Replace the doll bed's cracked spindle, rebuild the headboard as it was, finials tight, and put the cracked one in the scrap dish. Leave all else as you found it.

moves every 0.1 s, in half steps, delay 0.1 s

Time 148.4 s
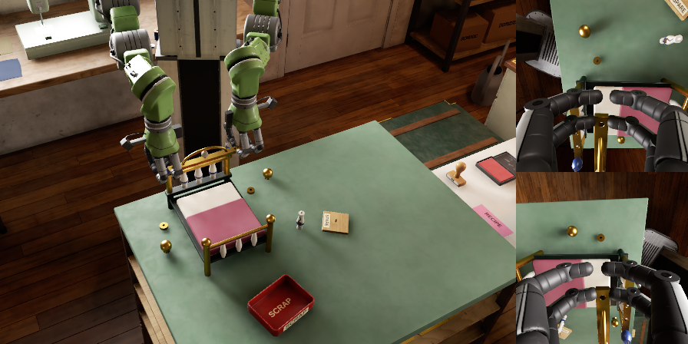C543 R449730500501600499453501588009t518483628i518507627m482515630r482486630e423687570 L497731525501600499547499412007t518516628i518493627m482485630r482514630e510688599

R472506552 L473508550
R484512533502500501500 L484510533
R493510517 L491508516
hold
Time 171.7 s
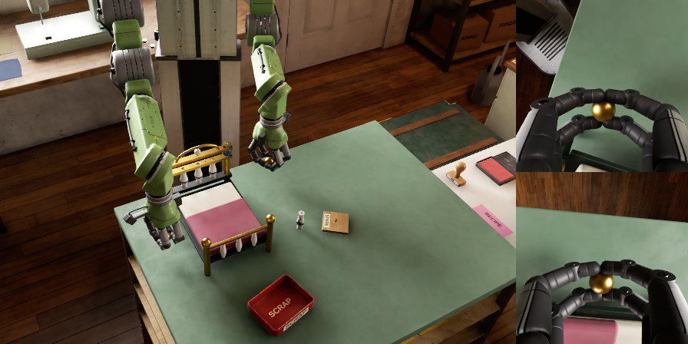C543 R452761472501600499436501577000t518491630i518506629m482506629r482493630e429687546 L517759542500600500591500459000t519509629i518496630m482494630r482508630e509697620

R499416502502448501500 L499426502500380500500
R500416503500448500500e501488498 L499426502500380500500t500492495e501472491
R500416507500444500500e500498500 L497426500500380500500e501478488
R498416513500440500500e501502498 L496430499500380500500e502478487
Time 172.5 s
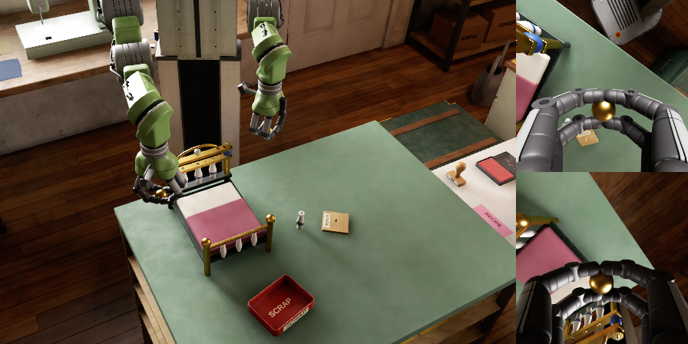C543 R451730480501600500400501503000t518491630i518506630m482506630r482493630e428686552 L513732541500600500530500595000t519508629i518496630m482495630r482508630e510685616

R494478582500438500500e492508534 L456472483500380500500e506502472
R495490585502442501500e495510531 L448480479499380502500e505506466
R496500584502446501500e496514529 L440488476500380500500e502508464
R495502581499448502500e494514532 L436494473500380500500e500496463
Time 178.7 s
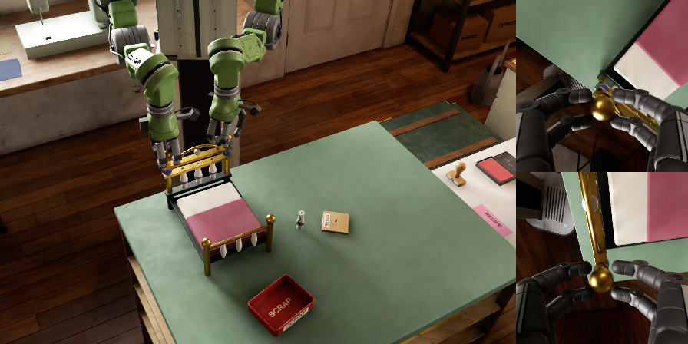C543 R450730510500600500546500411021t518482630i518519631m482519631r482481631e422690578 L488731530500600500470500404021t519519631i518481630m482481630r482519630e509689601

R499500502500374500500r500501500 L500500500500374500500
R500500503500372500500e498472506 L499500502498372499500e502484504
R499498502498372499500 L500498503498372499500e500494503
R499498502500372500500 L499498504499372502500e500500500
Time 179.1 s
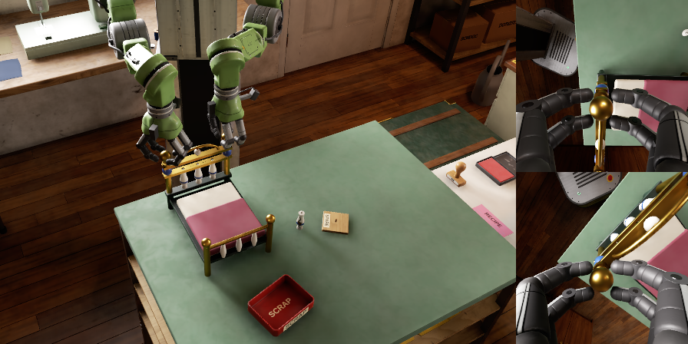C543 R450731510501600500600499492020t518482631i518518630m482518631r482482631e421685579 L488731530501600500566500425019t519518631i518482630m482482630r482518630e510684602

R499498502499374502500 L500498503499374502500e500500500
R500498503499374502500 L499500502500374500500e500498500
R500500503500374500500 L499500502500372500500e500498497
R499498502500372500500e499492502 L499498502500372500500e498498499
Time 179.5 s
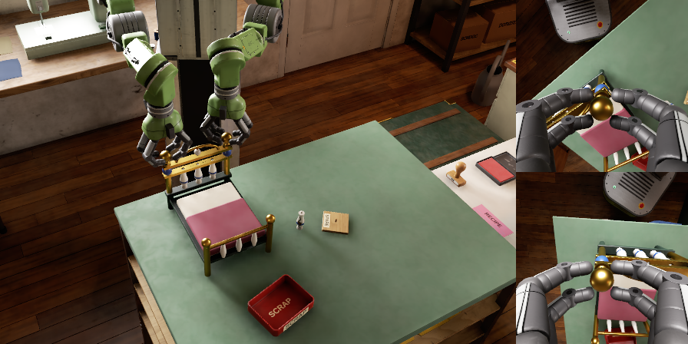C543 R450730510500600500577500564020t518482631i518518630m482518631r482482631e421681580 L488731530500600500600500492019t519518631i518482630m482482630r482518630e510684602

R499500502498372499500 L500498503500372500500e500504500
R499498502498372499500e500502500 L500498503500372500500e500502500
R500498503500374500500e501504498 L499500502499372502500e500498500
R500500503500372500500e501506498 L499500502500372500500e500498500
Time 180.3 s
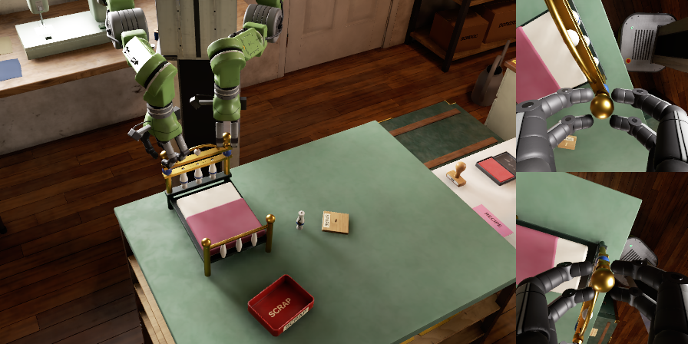C543 R450731510500600500414500551020t518482631i518518630m482518631r482482631e421680580 L488731530500600500473500596019t519518631i518482630m482482630r482518630e510684602

R500498503500372500500e500500500 L499498502498374499500e500502500
R499498502500374500500e501506498 L500498503498372499500e500498500
R499500502498372499500 L500500503500372500500e500502500
R499498502498380499500e499492502 L500498503499380502500
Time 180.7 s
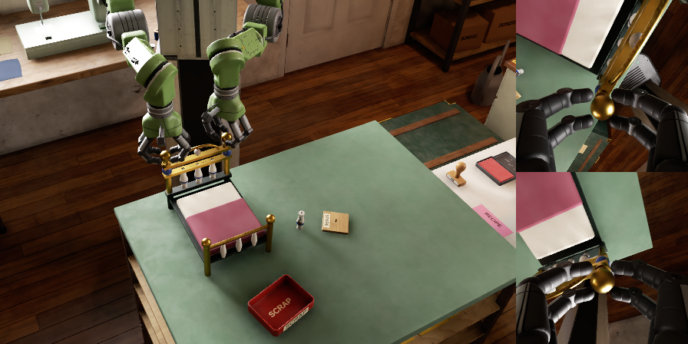C543 R450730510500600500407500464020t518482631i518518630m482518631r482482631e421679580 L488731530500600500408500539019t519518631i518482630m482482630r482518630e510684602

R500500503500422500500 L499498502499422502500
R500500503 L499500502500468500500
R500498503500496500500
R499498502
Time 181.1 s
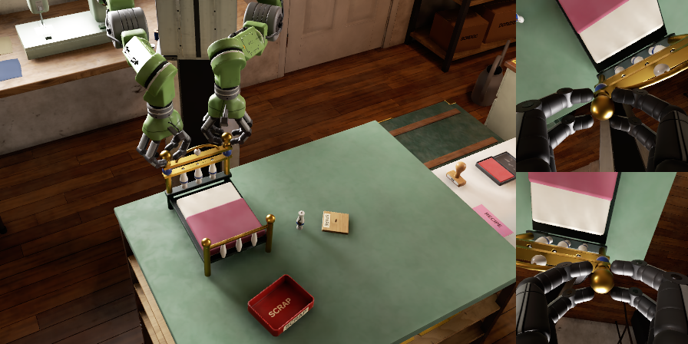C543 R450731510500600500424500435020t518482631i518518630m482518631r482482631e421679580 L488731530500600500400500505019t519518631i518482630m482482630r482518630e510683602

hold
hold
R500500503
R500502503 L499500504
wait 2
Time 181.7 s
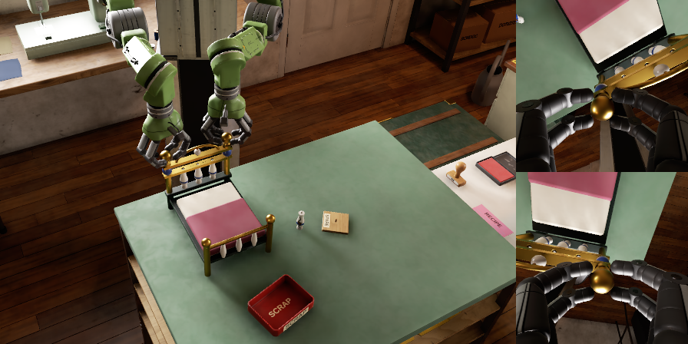C543 R450731510500600500424500435020t518482631i518518630m482518631r482482631e420679580 L488731530500600500400500506019t519518631i518482630m482482630r482518630e510683602

hold
Rt500505500i500495500m500495500r500505500 Lt500496500i500505500m500505500r500495500
hold
Ri500495500m500495500r500505500 Lt500496500i500505500m500505500r500495500
Rt500503500i500495500m500495500r500505500 L499500502t500497500i500505500m500505500r500495500
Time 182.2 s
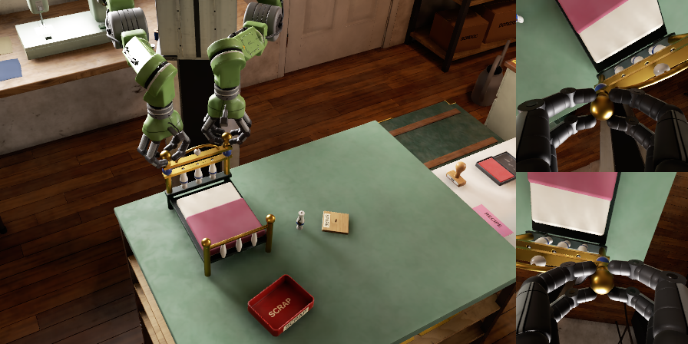C543 R450731510500600500424500435011t518487631i518513631m482513631r482487631e420679580 L488731530500600500400500506011t519514631i518487630m482487630r482513630e510683602

Rt500503500i500495500m500495500r500505500 Lt500497500i500505500m500505500r500495500
Rt500504500i500495500m500500499r500500499 Lt500497500i500505500m500505500r500495500
Rt500504500i500495500m500501500 Lt500496500i500499500m500499500r500501500
R499498502500508500500t500499500i500495500 L500498500498508499500t499500499i500501499m500501499r500499499
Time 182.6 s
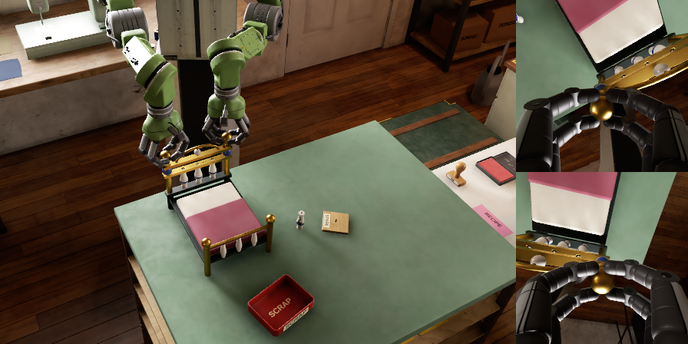C543 R450731510500600500424500435004t518490631i518509631m482512631r482488631e420679580 L488731530500600500400500506005t519511631i518490631m482490631r482510631e510683602

R499498502500548500500t500501498i500497498m500495498r500504498 L500500500498550499500t499498497i500507496m500506496r500493496
R499500502500596500500t500505496i500493495m500490495r500510496 L499500502500596500500t500495495i500513492m500512493r500487492
R499500502500622500500t500509494i500489491m500486492r500514493 L499498502500622500500t500493496i500513493m500513493r500486492
R499498502500626500500i500488492m500486492r500514493e501512498 L499496502500626500500t500493496i500512493m500512493r500487492e499526492
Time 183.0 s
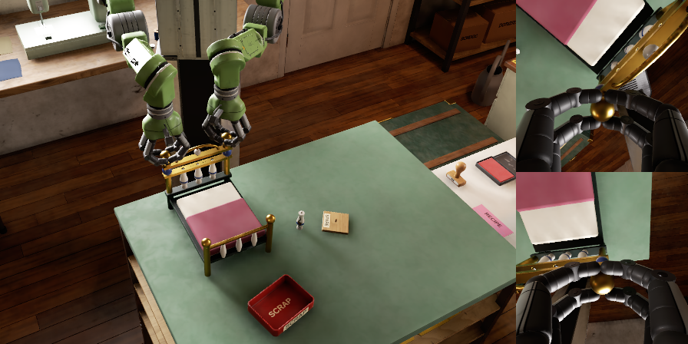C543 R450731510500600500401500484000t518492629i518505629m482509630r482491629e421682580 L488731530500600500418500557001t518509629i518493629m482493629r482508629e510685602

R499496502500628500500t500508495i500488492m500486492r500514492 L499496502500628500500i500512493m500512493
R499496502500628500500r500513493 L499496502501628498500t500492496i500513492m500513492r500486492
R499496502500628500500e501510496 L499496502501628498500e500502497
R499496502499626502500 L500496503500628500500i500513492m500513492
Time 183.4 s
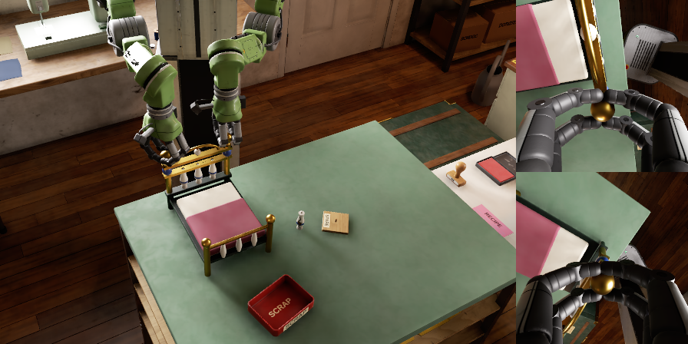C543 R450731510501600500426500567000t518493629i518505629m482508629r482492629e421685580 L488731530501600500494500600000t518508629i518493630m482493630r482507630e509689601

R500496503499628502500 L500496503500628500500e500496500
R500496503500628500500 L500496503500626500500
R500496503501628498500 L500496503501626498500e500496497
R502496501500628500500e502510494 L500496503500628500500e500496497
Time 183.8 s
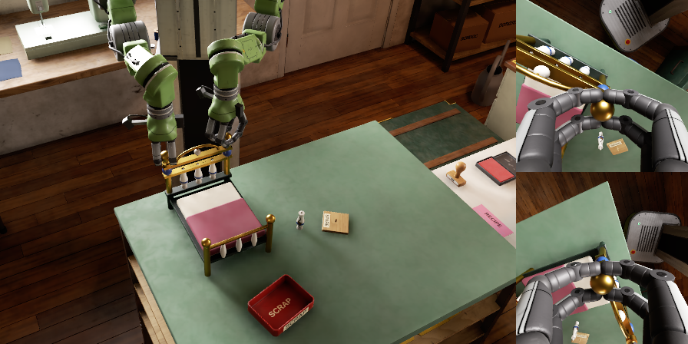C543 R450731510501600500507500600000t518493629i518505629m482508630r482492629e421689579 L488731530500600500574500567000t519508629i518493630m482493630r482507630e509690601

R502496501500628500500e502498497 L500496503500628500500e500494500
R502496501500626500500e501492498 L500498503500628500500e500496497
R502496501500626500500 L500498503501628498500t500492495i500514491m500514491r500485491
R502496501500626500500 L502498501501628498500e500500497
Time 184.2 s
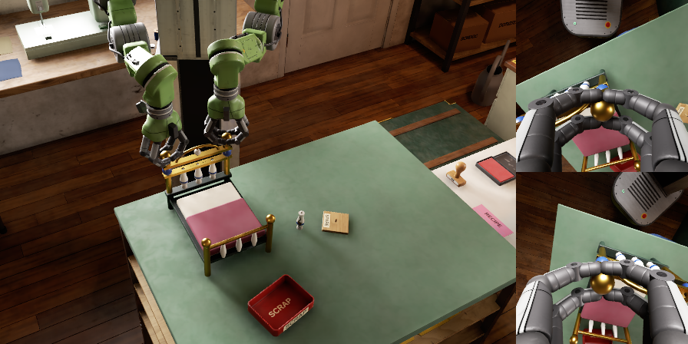C543 R450731510500600500582500557000t518493629i518505629m482508630r482493629e421689579 L488731530500600500599500483000t519508629i518494630m482493630r482507630e509690601

R500496500500628500500e502510494 L502498501500628500500e500498500
R500494500501628498500e501498496 L502496501500628500500e500496500
R500494500500628500500 L502496501500628500500
R500494500500628500500e501500496 L502496501498628499500e500502500
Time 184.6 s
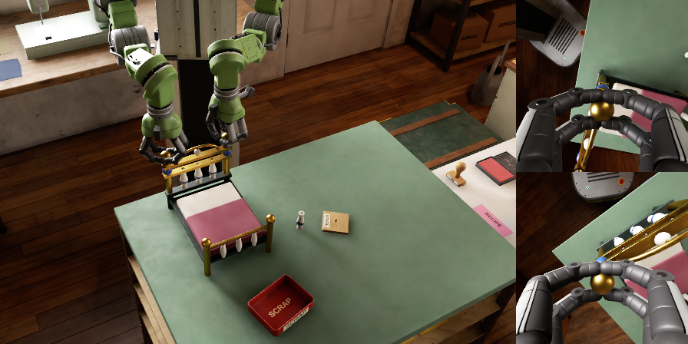C543 R450731510500600500598500482000t518493629i518505629m482508630r482493629e421691578 L488731530500600500558500418000t519507629i518494630m482494630r482506630e509689601

R500494500500628500500e501496496 L502496501498628499500e500500500
R500496500501628498500e500496497 L500498503500628500500e500494500
R500494500500628500500e501498496 L500496503500628500500e500498500
R500494500500626500500 L500496500500628500500
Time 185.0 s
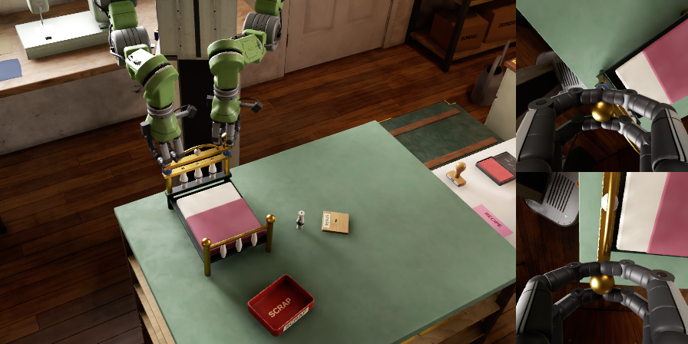C543 R450731510500600500547500412000t518493629i518505629m482508630r482493629e422691578 L488731530500600500472500404000t519507629i518494630m482494630r482506630e509690601

R500494500500626500500 L500498500500628500500
R500494500498620499500 L499498502500620500500
R500494500498578499500 L499496502500576500500
L499496502500530500500
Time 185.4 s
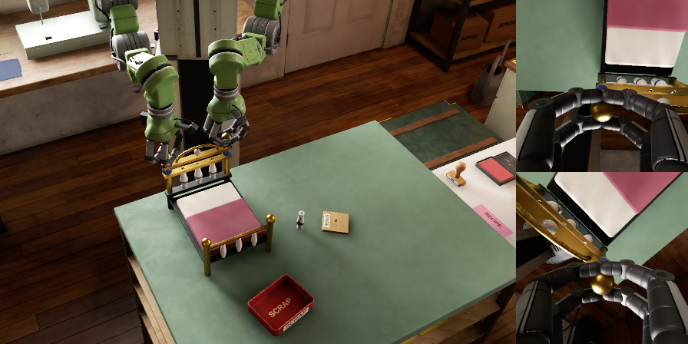C543 R450731510500600500461500408000t518493629i518505629m482508630r482492630e422695577 L488731530500600500408500461000t519507629i518494630m482494630r482506630e509693600

R500494500500506500500
hold
hold
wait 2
Rt500507496i500490493m500489493r500511493 Lt500494496i500512493m500512493r500488493
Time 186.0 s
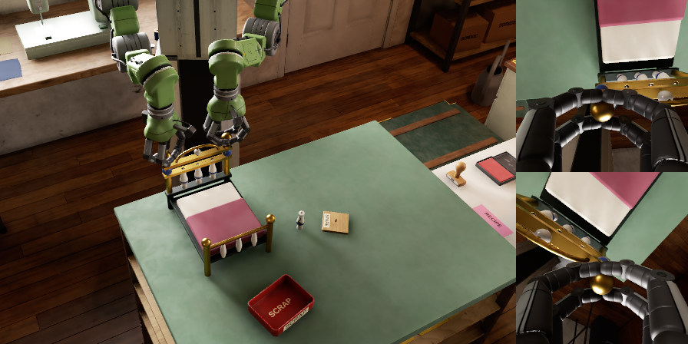C543 R450731510500600500458500409000t518493629i518505629m482508630r482492630e422695577 L488731530500600500407500463000t519507629i518494630m482493630r482506630e509693600

Rt500500499i500499498m500497497r500503497 Lt500501499i500503497m500503497r500497497
Rt500492501i500509500m500506500r500494500 Lt500508501i500493500m500493500r500508500
R499494502500490500500t500490502i500512501m500510501r500490501 L499498502500492500500t500510502i500489501m500489501r500511501
R499496502500448500500t500490502i500513501m500510501r500490501 L499498502500452500500t500510502i500488501m500488501r500512501
R500500503500402500500r500492501 L500500503500406500500t500505501i500491501m500491501r500509501
R500502503500376500500t500499499i500502500m500502500r500498500e497476508 L502500504500378500500t500501500i500497500m500497500r500503500
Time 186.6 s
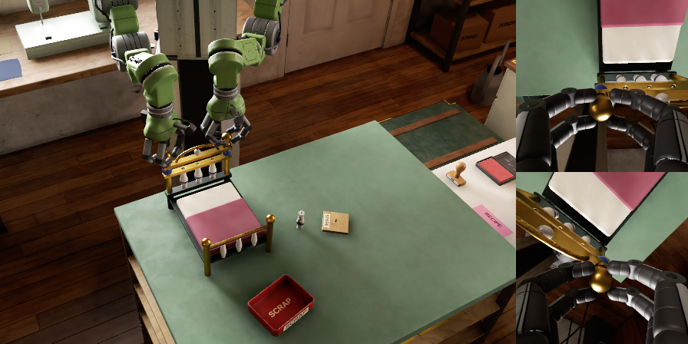C543 R450731510500600500480500402019t518482631i518517630m482517631r482483630e422693577 L487731530500600500417500443018t519518631i518483631m482483631r482517631e509691600

R500500503500372500500 L500498503500372500500m500501500
R498498503500372500500m500499500 L500498503498372499500i500502500r500498500
R498498503500372500500r500501500 L499500502498372499500
R499498502500372500500t500500501i500500501 L499500502500372500500i500501500r500499500
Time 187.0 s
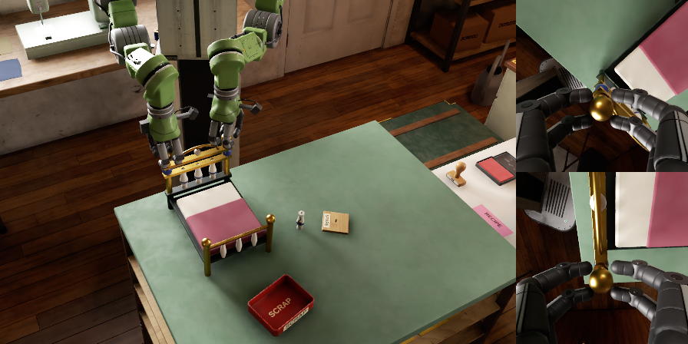C543 R450731510500600500564500424020t518482630i518518630m482518631r482482631e421689578 L488731530501600500493500400020t519518631i518482631m482482631r482518631e510686602

R500500503500374500500 L499498502499374502500e500488503
R500500503500374500500 L500498503499374502500e500498503
R500500503500374500500 L500498503500374500500e500502500
R499498502500372500500 L500500503500372500500e500500497
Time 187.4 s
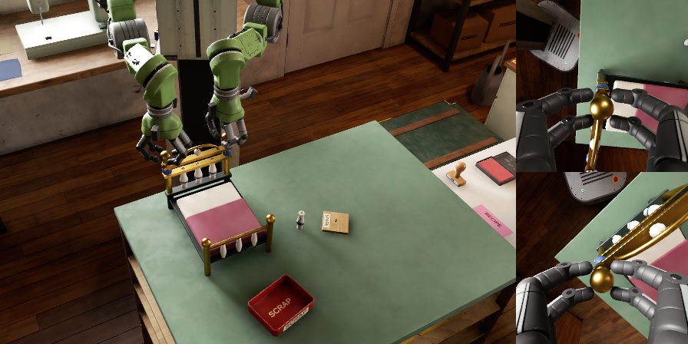C543 R450731510500600500600500502020t518482631i518518631m482518631r482482631e421684579 L488731530500600500573500432019t519518631i518482631m482482631r482518631e510684602

R499498502500372500500 L499500502500372500500e500502497
R499498502498372499500 L499498502500372500500e500500500
R500498503498374499500 L499498502500374500500e500498500
R500498503500374500500e499492502 L500498503500372500500e500498500
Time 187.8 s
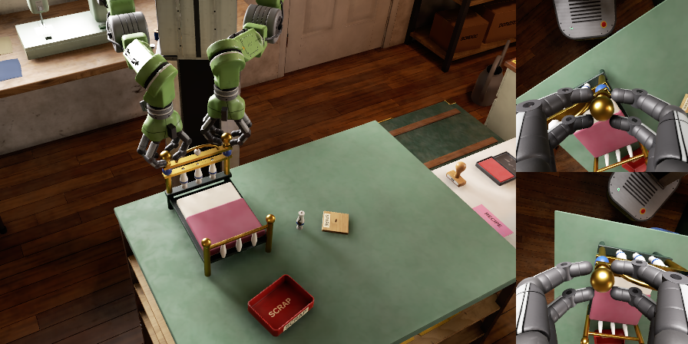C543 R450731510500600500569500573020t518482631i518518631m482518631r482482631e421681580 L488731530500600500600500504019t519518631i518482631m482482631r482518631e510684602

R499498502499372502500 L500500503500372500500e500500500
R499498502500372500500e501502498 L502498501500372500500e500500500
R500498503500372500500 L500498500498372499500e500500500
R500500503500372500500e500506500 L499500502500372500500e500500500
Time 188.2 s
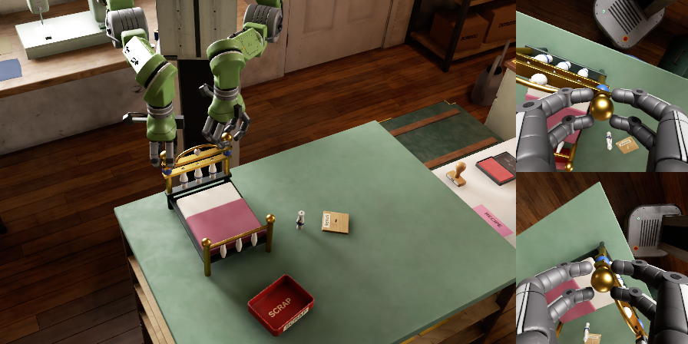C543 R450731510500600501475500597020t518482631i518518631m482518631r482482631e421679580 L488731530500600500550500587019t519518631i518482631m482482631r482518631e510684602

R500498500498372499500e500506500 L499498502499372502500e500500500
R499500502498374499500 L500500503499372502500e502504501
R499498502500372500500e500498500 L500498503498372499500e500498500
R500498503500372500500e501506498 L499498502500372500500e500498500
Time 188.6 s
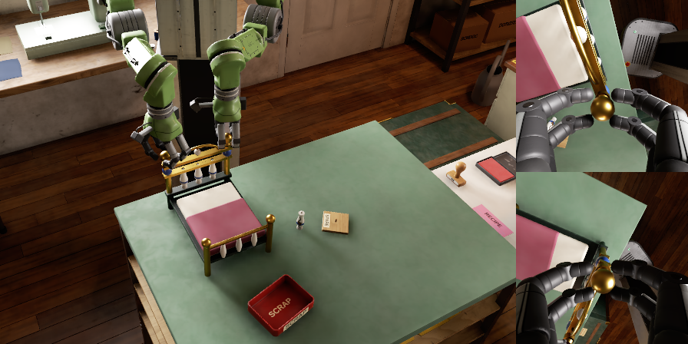C543 R450731510500600500409500541020t518482631i518518631m482518631r482482631e421679580 L488731530500600500463500593019t519518631i518482631m482482631r482518631e510684602

R500500503500372500500 L498500503500372500500e500504500
R499498502498374499500e500500500 L499498502499374502500e500498500
R499500502500380500500 L500498503498382499500e500494503
R499500502500422500500 L500500503500422500500
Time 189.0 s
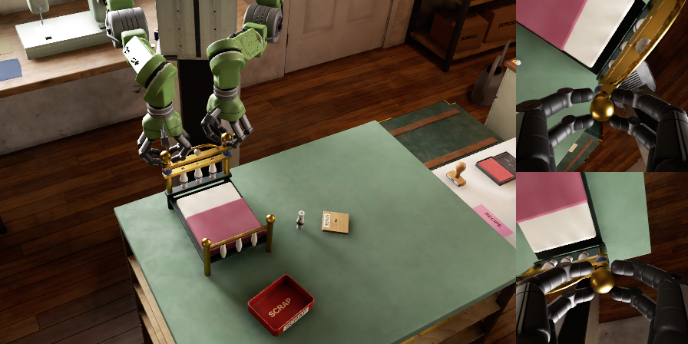C543 R450731510500600500411500455020t518482631i518518631m482518631r482482631e421679580 L488731530500600500404500529019t519518631i518482631m482482631r482518631e510683602

R500498503500468500500 L499498502500468500500
hold
hold
Rt500503500i500497500m500497500r500503500 Lt500497500i500503500m500503500r500497500
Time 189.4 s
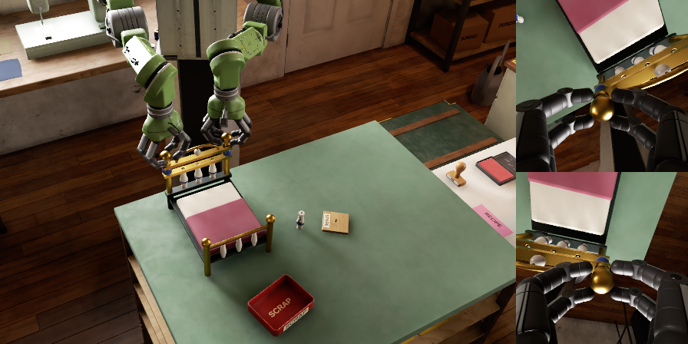C543 R450731510500600500424500434020t518482631i518518631m482518631r482482631e421678580 L488731530500600500400500506019t519518631i518482631m482482631r482518631e510683602

Rt500505500i500495500m500495500r500505500 Lt500495500i500505500m500505500r500495500
Ri500495500m500495500r500505500 Li500505500m500505500r500495500
Rt500504500i500494500m500495500r500505500 Lt500496500i500505500m500505500r500495500
Rt500503500i500494500m500495500r500505500 Lt500497500i500505500m500505500r500495500
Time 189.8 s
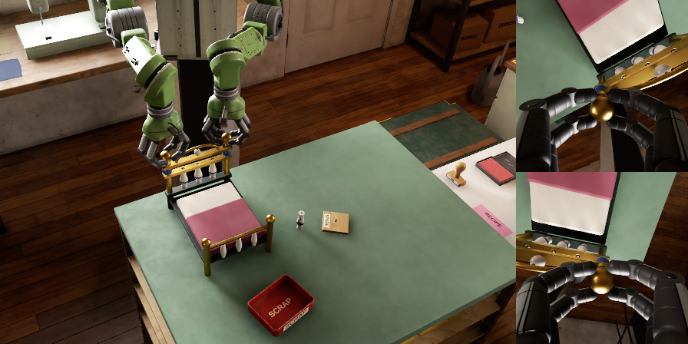C543 R450731510500600500424500435010t518487631i518513631m482513631r482487631e420678580 L488731530500600500400500506009t519512631i518488631m482488631r482513631e510683602

Rt500503500i500494500m500495500r500501500 Lt500497500i500505500m500505500r500495500
Rt500504500i500494500m500501500r500499500 Lt500496500i500506500m500500499r500500499
R499498502500508500500t500500499i500498499m500498499r500502499 L499498502500508500500t500496499i500500499m500499499r500501499
R500500503500550500500t501502497i500494496m500493496r500509496 L499500502500550500500t500495499
